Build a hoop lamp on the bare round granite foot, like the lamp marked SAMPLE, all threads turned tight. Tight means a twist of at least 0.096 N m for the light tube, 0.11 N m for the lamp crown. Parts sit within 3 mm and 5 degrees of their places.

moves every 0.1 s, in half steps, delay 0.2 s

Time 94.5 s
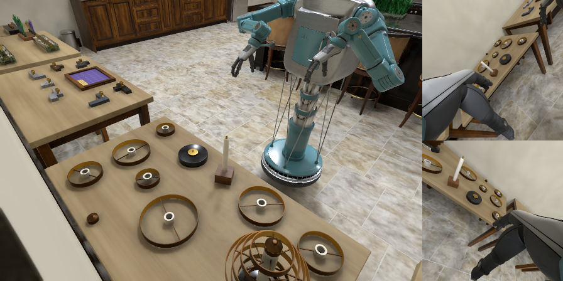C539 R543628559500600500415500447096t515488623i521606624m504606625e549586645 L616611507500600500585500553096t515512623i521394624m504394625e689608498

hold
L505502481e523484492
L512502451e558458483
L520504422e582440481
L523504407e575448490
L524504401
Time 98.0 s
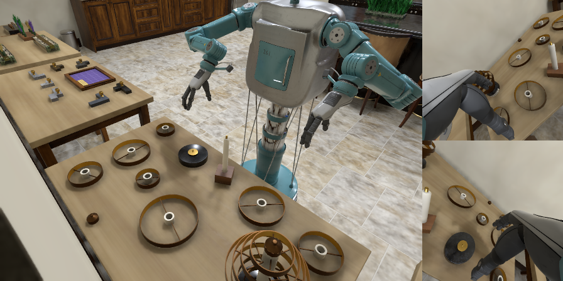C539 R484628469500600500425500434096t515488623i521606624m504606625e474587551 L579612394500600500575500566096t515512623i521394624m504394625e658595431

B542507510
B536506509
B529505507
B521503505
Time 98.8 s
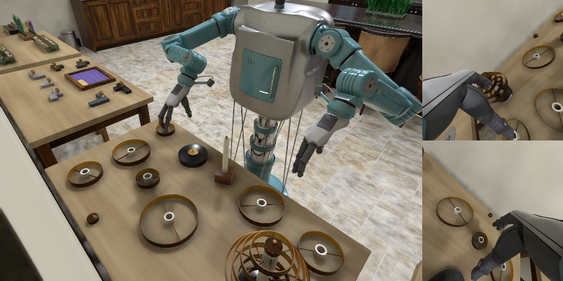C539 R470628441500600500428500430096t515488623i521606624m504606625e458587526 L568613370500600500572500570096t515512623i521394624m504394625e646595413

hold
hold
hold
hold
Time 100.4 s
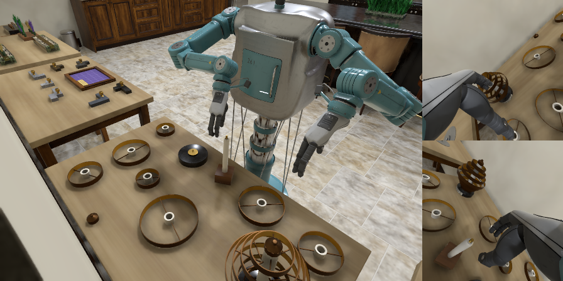C539 R512632433500600500470500405050t515515624i521579626m504581625e470590510 L568612371500600500572500570096t515512623i521394624m504394625e646595413

Rt501522496i500486497m500492498
Rt500501500i500499500m500499500
R500500500t500494501i500505501
R504512499
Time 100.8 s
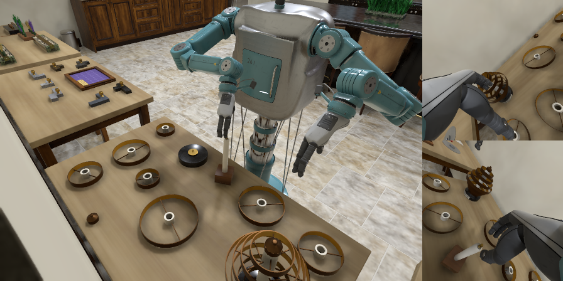C539 R515632432500600500473500404035t515524623i521571624m504576624e471590509 L568612371500600500572500570096t515512623i521394624m504394625e646595413

R506534501
R506550501500498500500t500498500
R502556500
R500550500
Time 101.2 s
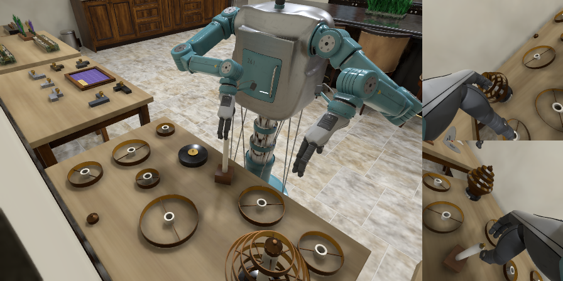C539 R516637432500600500473500404043t515518624i521576625m504576625e472594510 L568612371500600500572500570096t515512623i521394624m504394625e646595413

R500542500
R500528500
hold
hold
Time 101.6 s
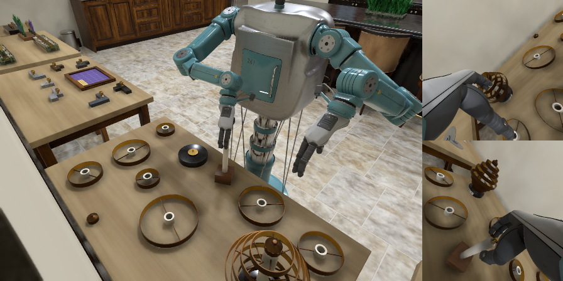C539 R516646432500600500473500404044t515518624i521576625m504576625e473598511 L568612371500600500572500570096t515512623i521394624m504394625e646595413

hold
Rt500505500i500495500m500495500
hold
Rt500505500i500495500m500495500
Rt500504500i500495500m500495500
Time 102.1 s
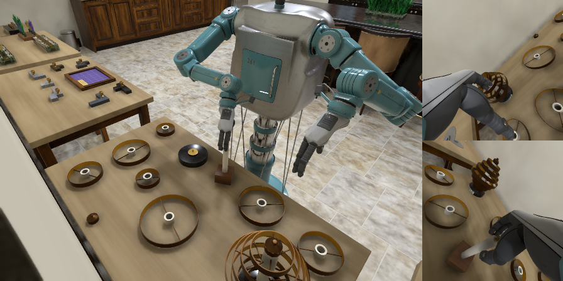C539 R516648432500600500473500404039t515520624i521574625m504574625e474599511 L568612371500600500572500570096t515512623i521394624m504394625e646595413

R500500500500498500500t500504500i500495500m500495500e496492499
Ri500495500m500495500
Rt500504500i500495500m500495500
Rt500504500i500495500m500495500
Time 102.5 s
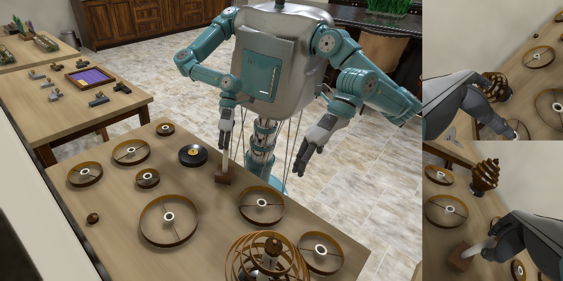C539 R516648432500600500474500403028t515525624i521568625m504568625e473598511 L568612371500600500572500570096t515512623i521394624m504394625e646595413

Rt500504500i500495500m500495500
R500500500500498500500t500504500i500495500m500495500
Rt500499500i500499500m500495500
Rm500495500
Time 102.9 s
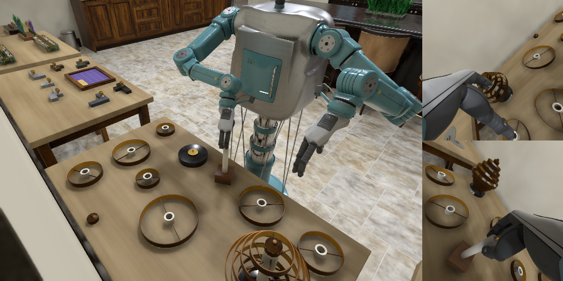C539 R516648432500600500474500403019t515528624i521563626m504562625e473598511 L568612371500600500572500570096t515512623i521394624m504394625e646595413

Rm500495500
R500496500500498500500t500506499i500496499m500500499
R500470500t500512498i500493498m500500499
R498440500500498500500t500512497
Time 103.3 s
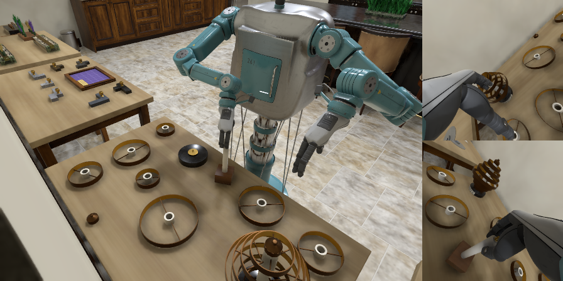C539 R516648432500600500475500403018t515527625i521562626m504557626e473597511 L568612371500600500572500570096t515512623i521394624m504394625e646595413

R487428510500492500500t501511497i499493498m500497499
R474434525500482500500t502512497i499492497m500496498
R454456542500472500500t502513497i499490497m500495498
R442478552500466500500t502514496e439472575
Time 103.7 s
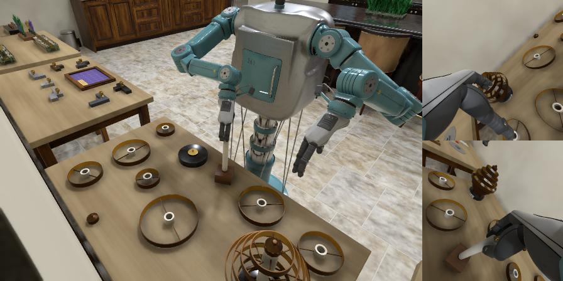C539 R515638433500600500478500402015t515530624i521561625m504559625e470593511 L568612370500600500572500570096t515512623i521394624m504394625e646595413

R436492557502464500500t502515496i499489497e441474585
R436496557502464500500t502515495e449478587
R436500557500464498500m501495498e457480588
R434502557500462500500
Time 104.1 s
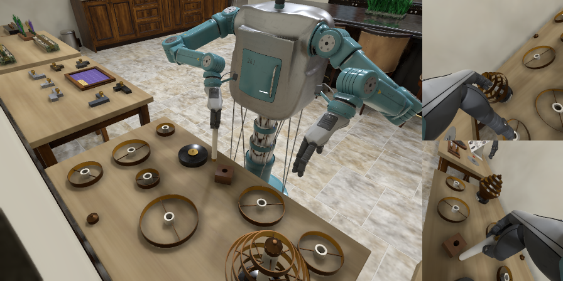C539 R504631443500600500501500400014t515530624i521560626m504558625e458587525 L568612371500600500572500570096t515512623i521394624m504394625e646595414

R435504559502462500500
R436504557502464500500
R440502552500466500500
R448502545500464500500
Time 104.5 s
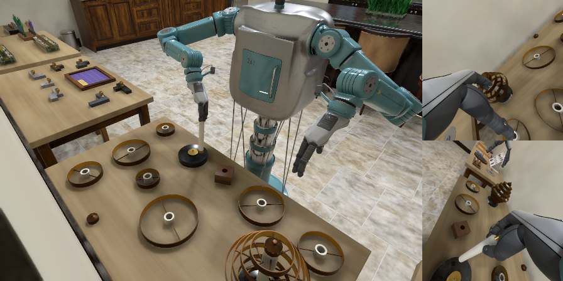C539 R489632457500600500531500405014t515530624i521560626m504558625e450582548 L568612371500600500572500570096t515512623i521394624m504394625e646595413

R470502527502444500500
R490502512502422502500
R500500500500412500500
R502500500500410500500
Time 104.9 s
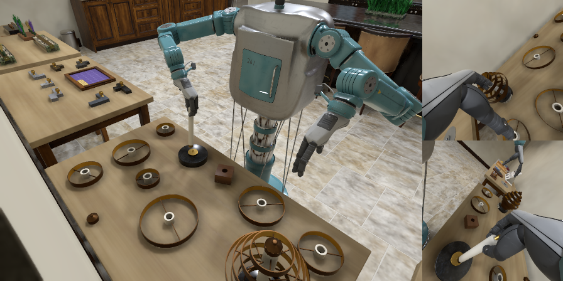C539 R480632465500600500556500417014t515530624i521560626m504558625e450581553 L568612371500600500572500570096t515512623i521394624m504394625e646595413

R502500500500408500500
R500498500500408500500e521494418
R500498500500408500500
R500500500500414502500
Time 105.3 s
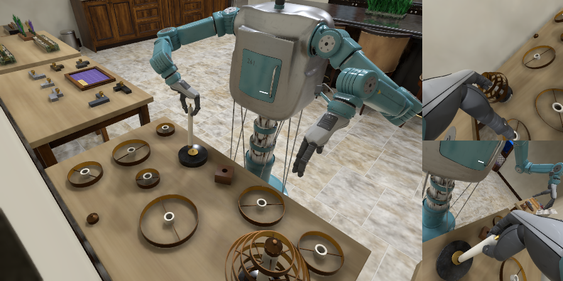C539 R480632465501600500597500476014t515530624i521560626m504558625e453583536 L568612371500600500572500570096t515512623i521394624m504394625e646595413

R500506500500446502500
R500512500
R500514502
R500510500
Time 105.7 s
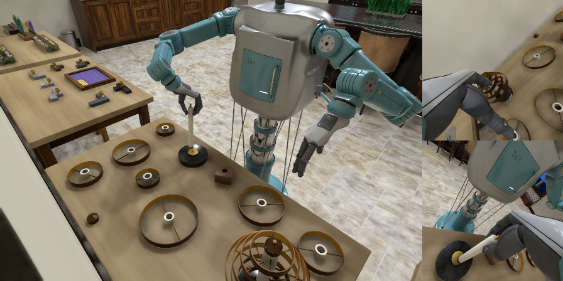C539 R480633465500600500597500524014t515530624i521560626m504558625e457582525 L568612370500600500572500570096t515512623i521394624m504394625e646595413

hold
hold
hold
R502500502503500495500
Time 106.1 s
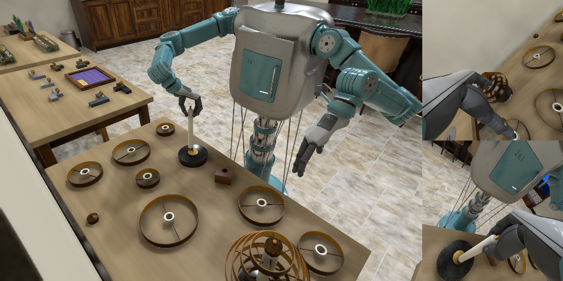C539 R480635465500600501597500524014t515530624i521560626m504558625e457583525 L568612371500600500572500570096t515512623i521394624m504394625e646595413

R504500501507500493500
R504502499
R502504500i500488496
R500504500
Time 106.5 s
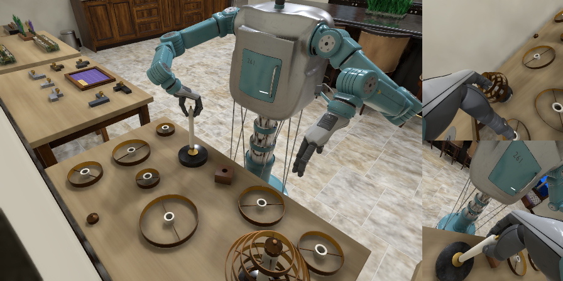C539 R481635466503600503597496524014t515530624i521560626m504558625e458583524 L568612371500600500572500570096t515512623i521394624m504394625e646595413

hold
R500502500
hold
R500500500
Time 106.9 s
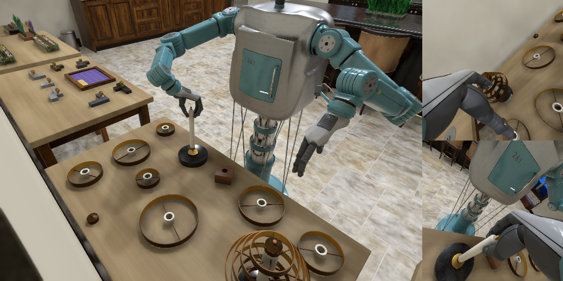C539 R481636466503600504597496524014t515530624i522560626m504558625e458584524 L568612371500600500572500570096t515512623i521394624m504394625e646595413

hold
hold
R500500500t503515496
R502502500
R502510500
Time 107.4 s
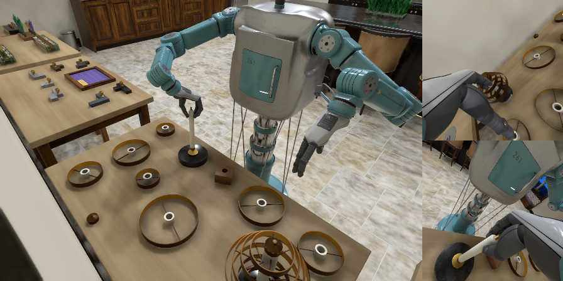C539 R481636466503600504597496524014t515530624i522560626m504558625e458584524 L568612371500600500572500570096t515512623i521394624m504394625e646595413

R500518500
R498518500
R498514500
R500508498
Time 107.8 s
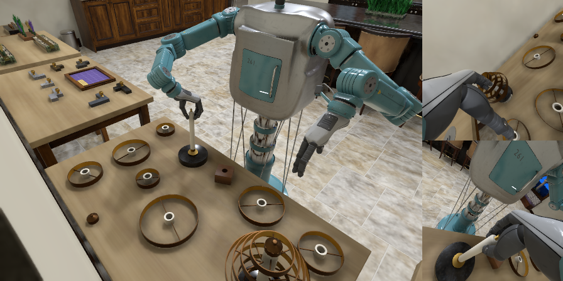C539 R481638466503600504597496524014t515530624i522560626m504558625e459585523 L568612371500600500572500570096t515512623i521394624m504394625e646595413

hold
R500506500
hold
hold
R500504500496514503500e489496520
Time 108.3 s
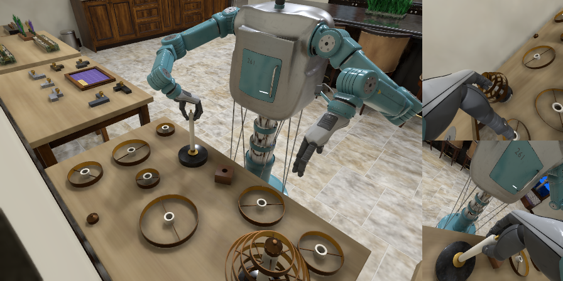C539 R481639465503600503597496524014t516529624i522559626m505557625e459585523 L568612371500600500572500570096t515512623i521394624m504394625e646595413

R500502500493534507500
R500502500495564505500
R500502500498590502500
R498502500500602500500e473500594
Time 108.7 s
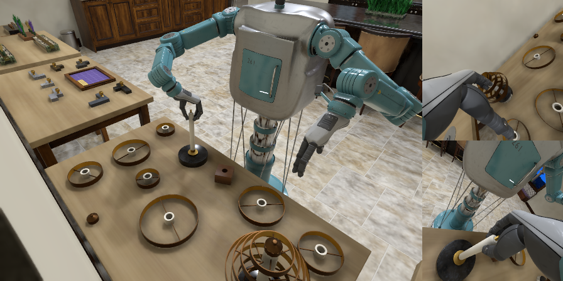C539 R481639465500600500600500500014t515529624i522559626m505557625e455585531 L568612371500600500572500570096t515512623i521394624m504394625e646595413

R498502500500604500500
R498502500500602498500
R498502500498598498500
R498502500498594500500
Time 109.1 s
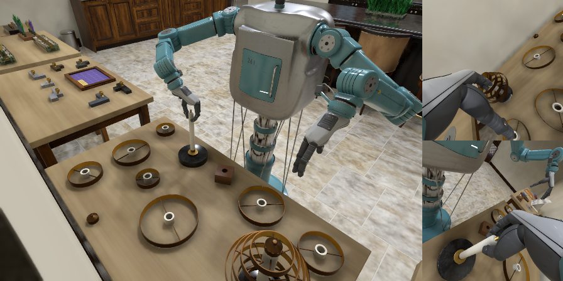C539 R480639465500600501574501433014t515529624i522559626m505557625e451585549 L569612371500600500572500570096t515512623i521394624m504394625e646595414

R500502502500592500500
R500504502500592500500
R500504502500596500500
R498502502498600500500t505515496m500497499
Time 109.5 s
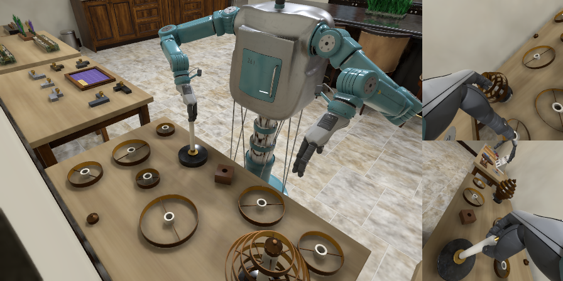C539 R480639465500600501524501403014t515530624i522559626m505558625e450584556 L568612371500600500572500570096t515512623i521394624m504394625e646595414

R498502502498604500500
R500502500500604500500
R500502500500604500500
R500502502500598502500
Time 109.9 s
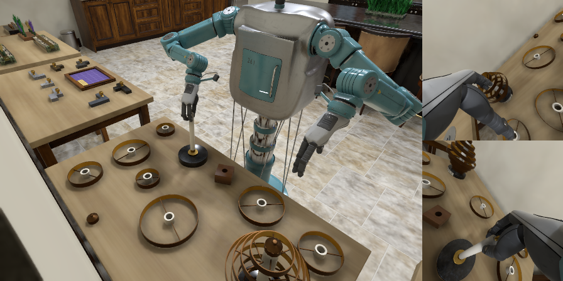C539 R480639465500600500446500416014t516530624i522559626m504558625e454594549 L568612371500600500572500570096t515512623i521394624m504394625e646595413

R502502502500584502500
R502502502500572500500e532522436
R504502499502568500500e507462428
R504504499502574500500e492400412
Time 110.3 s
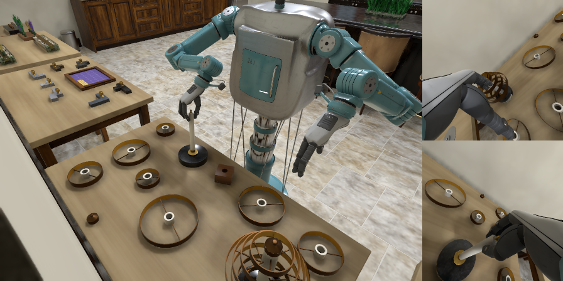C539 R480639465500600499409500458014t516530624i522559626m504558625e460601537 L568612371500600500572500570096t515512623i521394624m504394625e646595413

R502502502502582500500i498488495m500496498e500386411
R500502502502592500500e517406418
R500502502502598500500e529436430
R502500502502570500500e523464456
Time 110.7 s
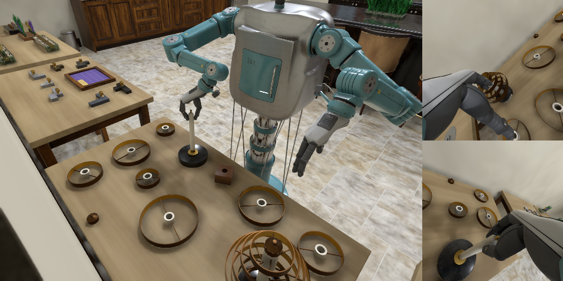C539 R480639466500600499402500522014t516530624i521560625m504558625e462582517 L568612371500600500572500570096t515512623i521394624m504394625e646595413

R502500500502530500500
hold
hold
R502502500500500500500
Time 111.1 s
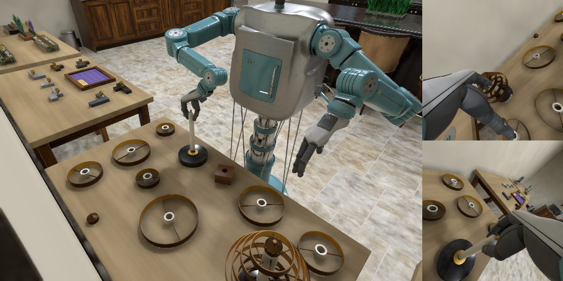C539 R480639466499600500414500551014t516530624i520560625m504557625e465578511 L568612371500600500572500570096t515512623i521394624m504394625e646595413

hold
Rt502514496m500497499
Rt501509498i500492498m500498500
Rt500501500i500499500m500499500e500490498
R500502500500494500500t500499500i500501500m500501500e498480498
R500500500500480500500t500498500i500501500m500502500e494476503
R498500498500458500500t500498500i500502500m500502500
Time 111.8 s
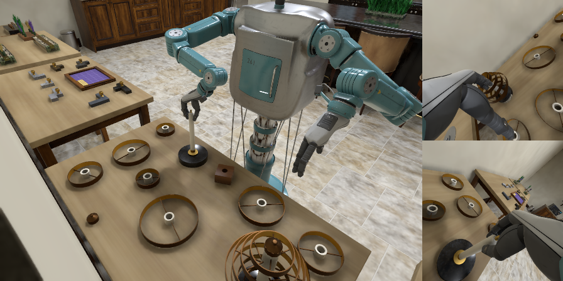C539 R480639466499600500414499550015t516529625i521561626m504558625e464576511 L568612371500600500572500570096t515512623i521394624m504394625e646595413

R498500498500428500500t500497500m500503500
R500500498500406500500t500495500i500506500m500509500
R500498500500396500500t499497500m500509500
R500500500500396500500t499499500
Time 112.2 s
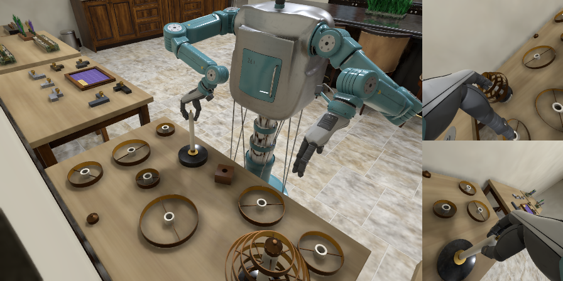C539 R480639465499600500401499513021t516526625i521564626m504561625e460570516 L568612371500600500572500570096t515512623i521394624m504394625e646595414

R502500500500396498500e462464575
R502500500502396498500
R500498500500394500500e471466584
R500500500500396500500
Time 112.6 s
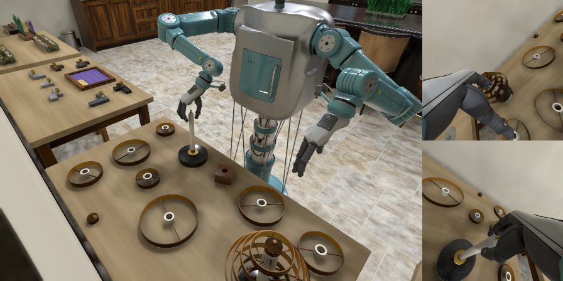C539 R480640465500600499414500448030t515524625i521569626m504569625e454565527 L568612371500600500572500570096t515512623i521394624m504394625e646595414

R500500500500396498500e488464563
R500500500500406498500
R498498500500432498500
R498500498500454498500
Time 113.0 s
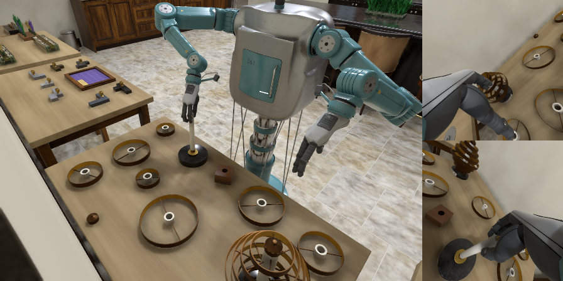C539 R481640465500600500475500403030t515524625i521569626m504569625e449558543 L568612371500600500572500570096t515512623i521394624m504394625e646595413

R500500498500462500500e513452480
R502500500500464500500
R502500502502464500500e529442453
R498498498500470500500e521458468
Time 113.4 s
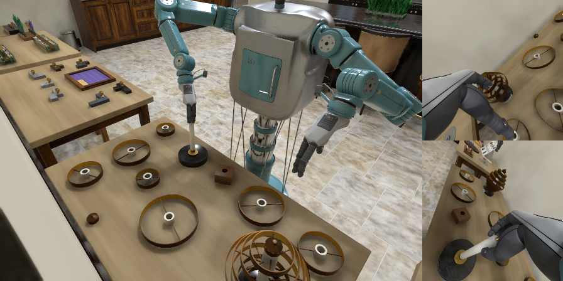C539 R481640466500600500519500402030t515524625i521569626m504569625e452546540 L568613371500600500572500570096t515512623i521394624m504394625e646595413

R495498497498478500500e505494491
R500502498500482500500e488522514
R502500500500482500500
R502500502500480500500
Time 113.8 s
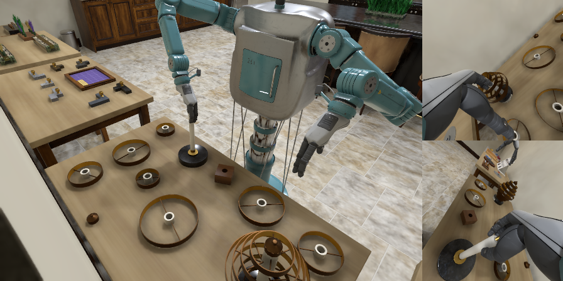C539 R480639465500600500537500407030t515524625i521569626m504569625e455542536 L569612370500600500572500570096t515512623i521394624m504394625e646595413

R500500502500482500500
R500500502500482500500
R500500500500482500500
R500500500500482500500
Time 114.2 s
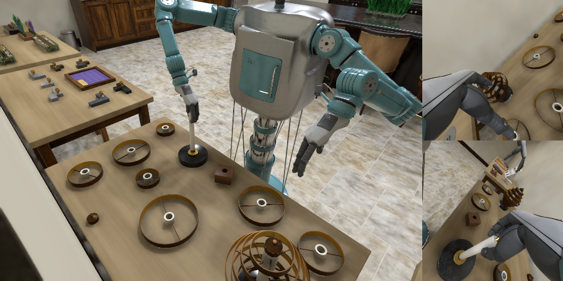C539 R481639465500600500550500414030t515524625i521569626m504569625e450553543 L568612371500600500572500570096t515512623i521394624m504394625e646595413

R500500500500482500500e495536507
R500500500500484500500
R500502500500484500500
R500502500500460500500e499548494
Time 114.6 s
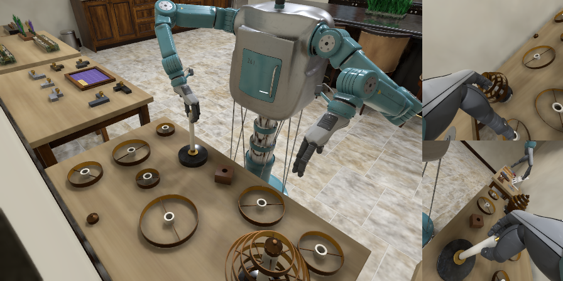C539 R481639465500600500560500420030t515524625i521569626m504569625e449558545 L568612371500600500572500570096t515512623i521394624m504394625e646595413

R500500502500426500500
R498500502500402500500
R500500500500394500500e524528421
R502500500502394500500
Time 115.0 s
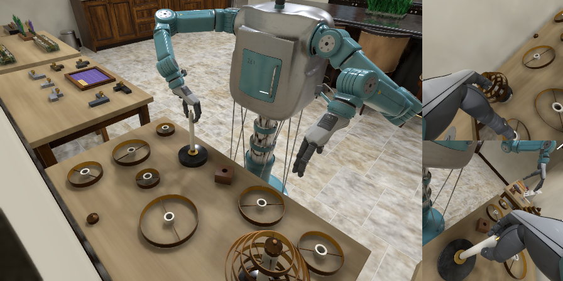C539 R481640466500600500582500442030t515524625i521569626m504569625e449567543 L568612371500600500572500570096t515512623i521394624m504394625e646595413

R500500500500394500500
R500500502500394500500e544504412
R498500502500394502500e549488413
R498500500501394504500
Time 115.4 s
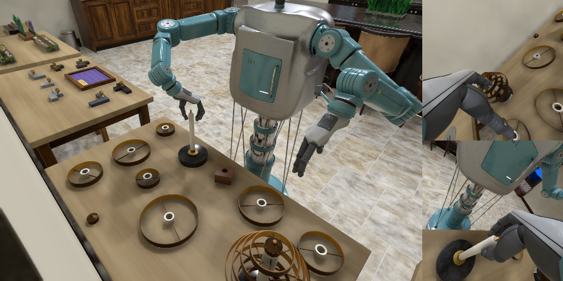C539 R481639466501600500597499525030t515524625i521569626m504569625e457573521 L568612371500600500572500570096t515512623i521394624m504394625e646595413

R498500500501396504500e546486436
R496500501500396502500
R496500499500394502500e534480460
R498500498500420502500
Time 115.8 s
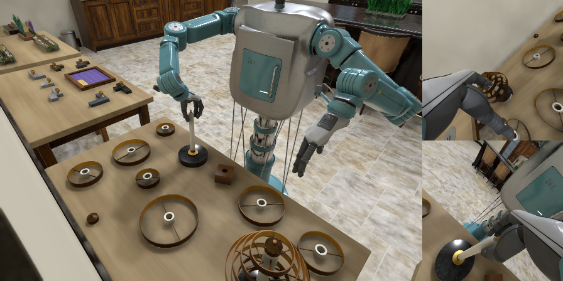C539 R481639466501600500553500585030t515524625i521569626m504569625e467570508 L568612371500600500572500570096t515512623i521394624m504394625e646595414

R500500500500462502500
hold
hold
hold
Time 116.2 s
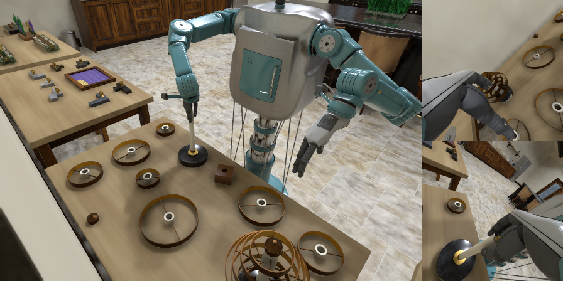C539 R480639466500600501509500600030t515524625i521569626m504569625e469568505 L568612371500600500572500570096t515512623i521394624m504394625e646595413

R500500498500502500500t500505500i500494500m500496500
R500500498498504500500t500507500i500493500m500495500
Ri500492499m500495500
R500500500500502500500t500501500i500492499m500495500
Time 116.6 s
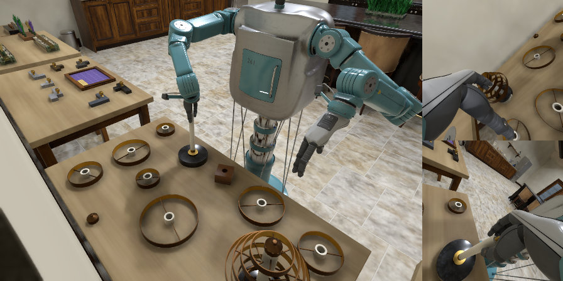C539 R480639466500600500510500600025t515527625i521566626m504567625e469568505 L568612371500600500572500570096t515512623i521394624m504394625e646595413

Ri500495500m500495500
R500502500500502500500i500499500m500495500
Rm500494499
Rm500494500
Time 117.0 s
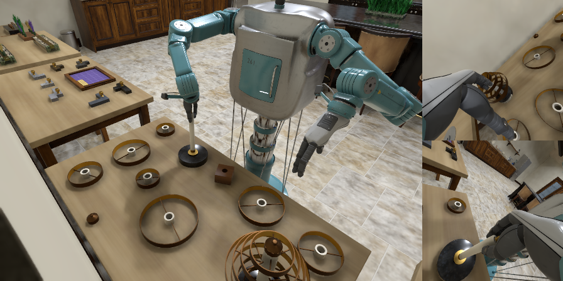C539 R480639466500600500511500599018t515528625i521561626m504561626e469568505 L568612371500600500572500570096t515512623i521394624m504394625e646595413

Rt500503499i500497499m501500500
R500500500500508500500t500509498i500493498m501499499
R500500500500546500500t501515496i500489497m501497498
R500500500500584500500t501515496m500495498e478514526
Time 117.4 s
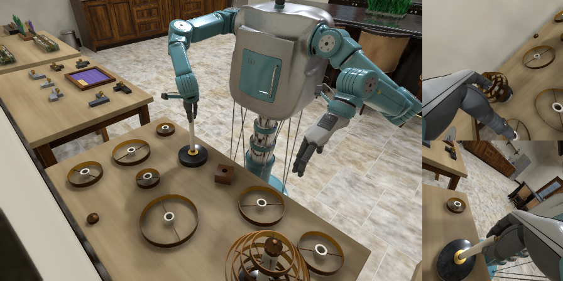C539 R480639466500600500512500599017t515528625i521561626m504558626e469568505 L568612371500600500572500570096t515512623i521394624m504394625e646595413

R500500500500604500500t502515496
R502500500500606500500m500495497e460508551
R502500500500606500500t504515496i498490496m500495497
R500500500498608500500t504517495i498489496m500495497e450498577
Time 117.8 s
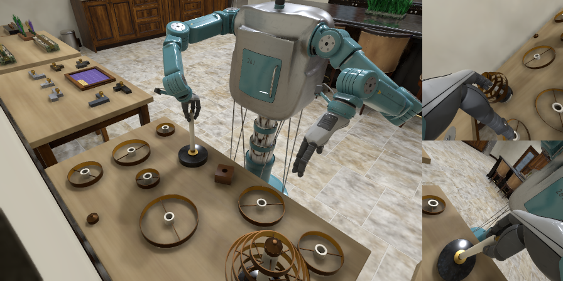C539 R480640466499600500567500574014t514530624i522559626m504558625e463571512 L568612371500600500572500570096t515512623i521394624m504394625e646595413

R500500500498608498500m500495498
R500500500500608498500e457490588
R500500498500608500500t504517495
R500500498500606500500e473474581
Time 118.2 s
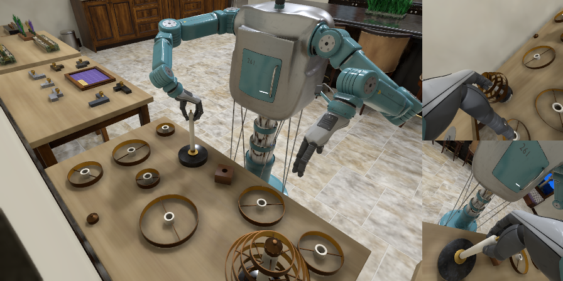C539 R481640466499600500599501515014t514530624i521559626m504558625e455571525 L568612371500600500572500570096t515512623i521394624m504394625e646595413

R500500500498600500500
R500502498500592500500e489452546
R500500498500576500500
R500500500498556500500
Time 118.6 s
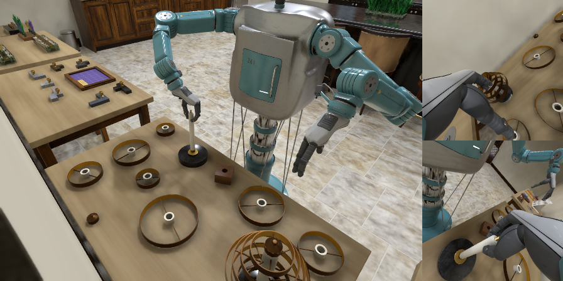C539 R481640465499600501581501442014t514530624i521560626m504558625e449566542 L568612371500600500572500570096t515512623i521394624m504394625e646595414

R500500500498544500500e510438484
R500500500500540500500e513442480
R502500500502538498500e507472491
R504502501502542498500e491526520 Le498504498
